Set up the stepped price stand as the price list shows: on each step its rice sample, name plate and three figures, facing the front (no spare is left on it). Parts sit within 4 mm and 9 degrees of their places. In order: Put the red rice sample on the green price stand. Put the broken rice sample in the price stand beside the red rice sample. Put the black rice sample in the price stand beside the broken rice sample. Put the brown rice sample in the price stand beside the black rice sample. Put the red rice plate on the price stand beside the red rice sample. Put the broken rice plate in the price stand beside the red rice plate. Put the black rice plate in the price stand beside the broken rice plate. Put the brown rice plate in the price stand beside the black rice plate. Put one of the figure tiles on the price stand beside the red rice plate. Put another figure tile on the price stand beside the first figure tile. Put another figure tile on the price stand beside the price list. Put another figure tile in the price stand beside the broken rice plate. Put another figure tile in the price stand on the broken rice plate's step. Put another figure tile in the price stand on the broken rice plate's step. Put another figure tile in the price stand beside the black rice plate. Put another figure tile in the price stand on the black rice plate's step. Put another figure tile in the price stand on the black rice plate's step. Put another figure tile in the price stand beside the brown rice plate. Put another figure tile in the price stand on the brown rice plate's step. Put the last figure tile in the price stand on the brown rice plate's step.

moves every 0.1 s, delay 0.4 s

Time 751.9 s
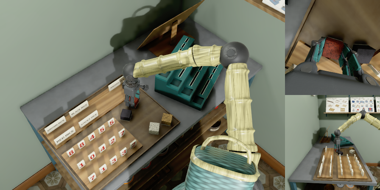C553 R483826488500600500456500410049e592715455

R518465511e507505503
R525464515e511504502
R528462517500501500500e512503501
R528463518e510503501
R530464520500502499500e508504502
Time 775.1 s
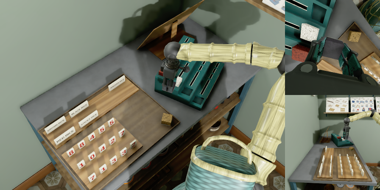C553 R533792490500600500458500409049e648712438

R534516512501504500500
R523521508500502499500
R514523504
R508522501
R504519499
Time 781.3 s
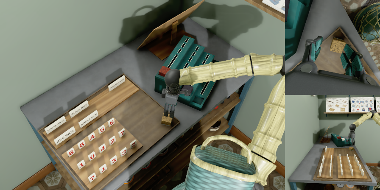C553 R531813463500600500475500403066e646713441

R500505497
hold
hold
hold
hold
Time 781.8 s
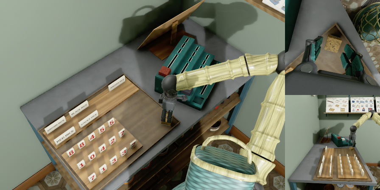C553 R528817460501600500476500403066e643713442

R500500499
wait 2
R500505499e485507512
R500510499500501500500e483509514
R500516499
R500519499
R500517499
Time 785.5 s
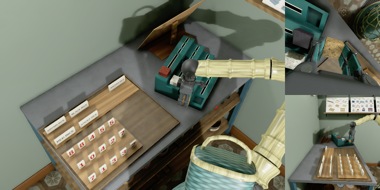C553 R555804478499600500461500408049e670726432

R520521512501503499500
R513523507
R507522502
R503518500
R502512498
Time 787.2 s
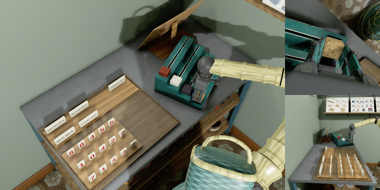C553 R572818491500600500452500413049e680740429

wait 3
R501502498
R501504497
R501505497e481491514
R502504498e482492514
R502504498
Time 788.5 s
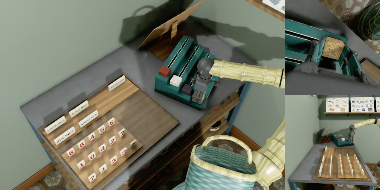C553 R572820490500600500451500413049e681741430

R501504498
R502503498
hold
hold
R501500498500501500513
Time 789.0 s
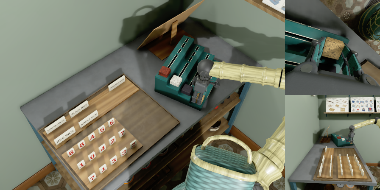C553 R572823490500600500451500413049e680741430

hold
hold
R502500499
hold
hold
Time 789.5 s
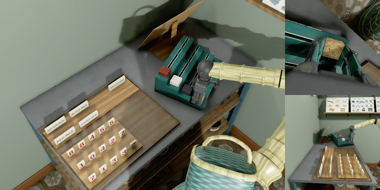C553 R572824490500600500451500413059e680741430

hold
R502493498
R501484498
R498473497e480480509
R493466496e477475510
R484468493500503500500e469467513
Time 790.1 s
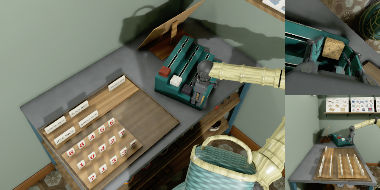C553 R572823490500600500451500413062e680741430

R473473489500508500500e459460517
R462482485499512499500e449457521
R455490483499515500462e441458524
R455495484500515500500e441463523
R461497485500513500500e446471521
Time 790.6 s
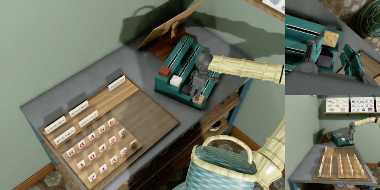C553 R565808488500600501446500416062e676732430

R470499488500510501500
R475500491500508501500
R472501489500509501500
R464501487500512501500e447484518
R455502484500515501500e439484519
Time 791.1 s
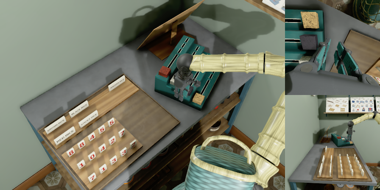C553 R543804480501600500427501431024e656715435

R451502482500516501500e433483518
R450503481499517500500e430484516
R449502481500517501500e429487513
R447503482500517501500e429491511
R447503481500517501500e429494510
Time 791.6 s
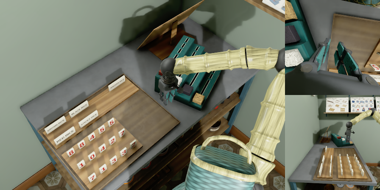C553 R522805474501600500413501450024e634703439

R447503481500517501500e429497508
R448502482500517501500e430500506
R448502482500517501500e432504504
R447502481500518501500e432506502
R448503481500518501500e433509500
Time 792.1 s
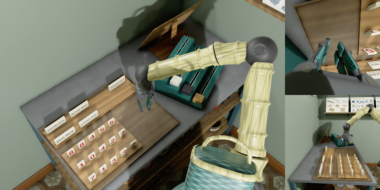C553 R493807464501600500402501481024e602693439

R448503482500517501500e434511498
R448502482500517501500e435514497
R448502482500517501500e437516496
R450502483501516501500e440519496
R452502484501515501500e443521495
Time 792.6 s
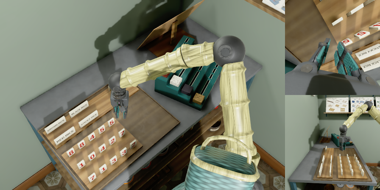C553 R464809455501600500401501513024e571689434

R455502485500514501500e447522495
R458502485500514501500e450524496
R461501486500513501500e454524496
R463501487500512501500e457526497
R466501488501511501500e460527498
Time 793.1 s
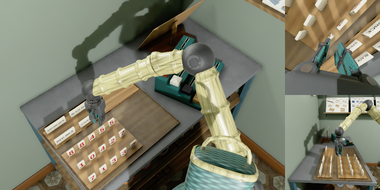C553 R437810446501600500409501542024e545691425

R469502489501511501500
R472501490500510501500
R474501490500508501500
R477502491500507500500
R479502492500507500500
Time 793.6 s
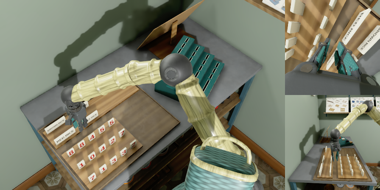C553 R418811439500600500421500561024e527696417

R482501493501506501500e475528505
R485501494501504501500
R488501495
R491502495500501500500
R494504497
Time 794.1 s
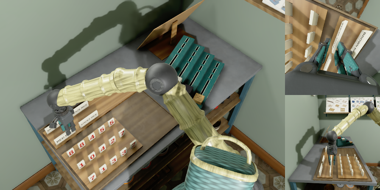C553 R405812435500600500430500572024e516700412

R498504499
R500503499
R501501499
hold
hold
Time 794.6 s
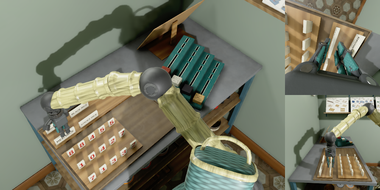C553 R400814434500600500432500573024e512703410

hold
hold
hold
R500500499
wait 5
R500506499
R500512499
R500520499
R501523499
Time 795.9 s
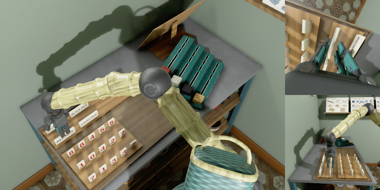C553 R400814434500600500432500573024e512703410

R501520499
R501514499e488528515
R500507499
hold
hold
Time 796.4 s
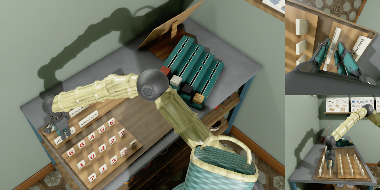C553 R400823434501600500432500573024e509707411

R501499499500500500476
R501500499
hold
hold
hold
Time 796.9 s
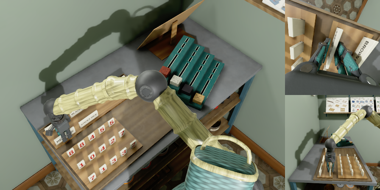C553 R400825434500600500432500573024e508708412

hold
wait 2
R500493499
R501485499
R503474501
R507467504
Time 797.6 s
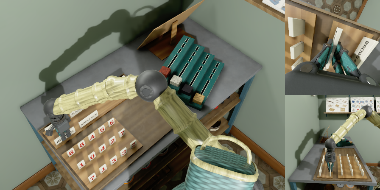C553 R400825434500600500432500573008e508708412

R515468510e510503515
R524473517500499500500e516503521
R534481525500498500500e521504526
R541487529500497500500e524505529
R544490531500497499500e526506530
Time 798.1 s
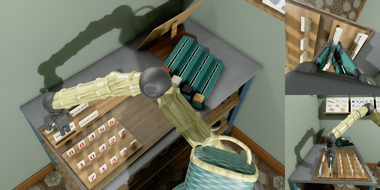C553 R403812436500600500432500573008e514701411

R543490532500497499500e525508529
R543490532500497499500e525509529
R544490532e526510528
R545490532500498500500e526510527
R544491531500497500500e525512526
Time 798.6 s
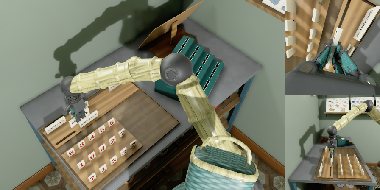C553 R424804452500600500428500570008e534693420

R543490531500497499500e524513525
R543491532500497499500e523514524
R543490532500497500500e523514523
R544490531501497500500e523516523
R544490532501497499500e522517522
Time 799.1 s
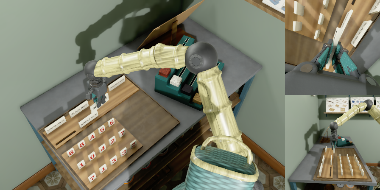C553 R448799470500600500425500566008e556689429

R543490532500497499500e520517522
R543490531500497499500e519517521
R544491531500497500500e518518520
R544491532500497500500e517519519
R543490532501498499500e515520519
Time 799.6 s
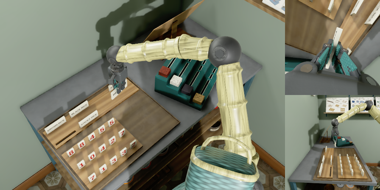C553 R472793488500600500421500561008e577689434

R543490531501498499500
R543490531501497500500
R542490530500497500500e509521518
R540491529500497499500e506523519
R535494526e501521518
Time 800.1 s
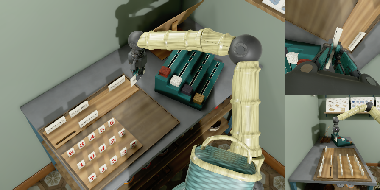C553 R495788505500600500418500557008e596692438

R531496522501498499500e497519517
R532497522501498499500e497520517
R535499525500498500500
R536500526500498500500
R534501524500498500500
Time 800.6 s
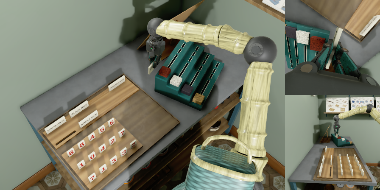C553 R516784521500600500415500553008e610696441

R529500520501498500500e492521518
R524502516e489521518
R517508511e485520518
R510513506500500499500
R505511502
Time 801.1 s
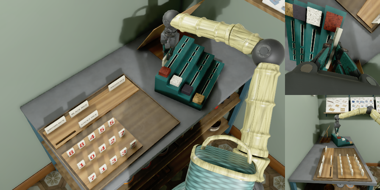C553 R533784534499600500413499549008e619701443

R502507499
R501503498
hold
hold
hold
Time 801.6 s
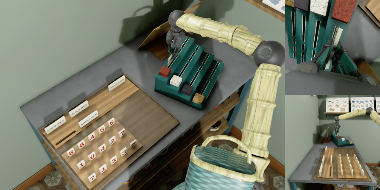C553 R539789538500600500413500549008e621705444

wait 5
R501502499
R502504500500500499500
R502505500
R501505499
R501504498
R501503498
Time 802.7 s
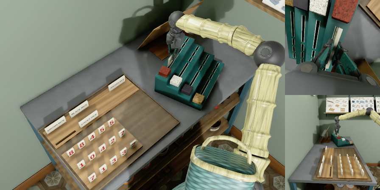C553 R539790538500600500413500549008e621705445

R501503499
R501504499
R501505498
R501505498
R501504499
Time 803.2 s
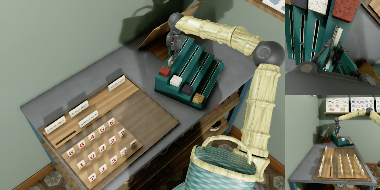C553 R539793538501600500413501549008e620705445

R501503499
R500502499
hold
hold
hold
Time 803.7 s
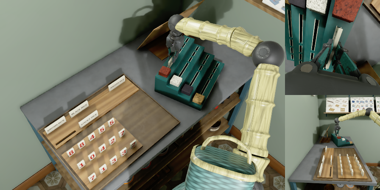C553 R539796538501600499413501549008e620706446

R501500498500500500514
hold
hold
hold
hold
hold
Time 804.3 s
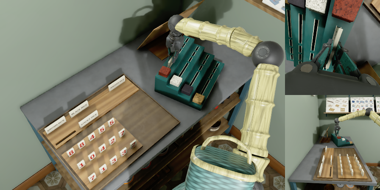C553 R539796538501600499413501549022e620706446

R501493499
R501486499e480510512
R500478498e480507511
R498476497e477505510
R490481496e470505511
R481490494500501500500e464507513
R470496491500503499500e456507514
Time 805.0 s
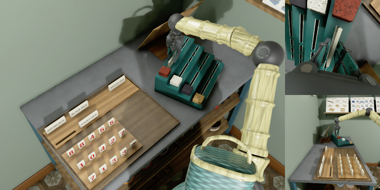C553 R539792538501600499413501549022e621705445

R461502489501505499500e449508515
R455509487501506500500e445511516
R453515486500506501500e444515517
R454518487500506501500e444517517
R455519487500506500500e444519517
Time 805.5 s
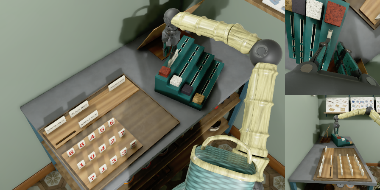C553 R529786536501600499414501551022e612702445

R456518487501505500500e445521516
R458517488501505501500
R461516489501505501500
R463515489500504501500
R465514489500504501500e453527513
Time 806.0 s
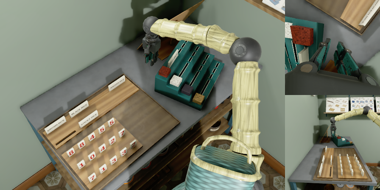C553 R503794529501600499421501561022e592702447

R469513491501504500500e457528512
R473513492501504500500
R474511492500504501500
R475510492500503501500
R477509492501503500500
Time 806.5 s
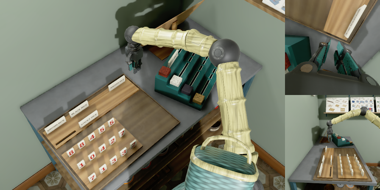C553 R482803524501600500426501567022e575706448

R480508494501503500500
R482507494
R486507495500501501500
R487506495e474530510
R490505496500501500500e476530510
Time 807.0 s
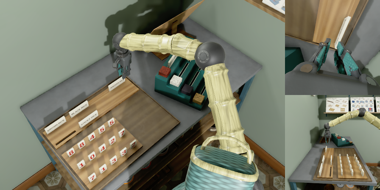C553 R468809520501600500430500572022e562708447

R493505497
R496505498
R499505498
hold
hold
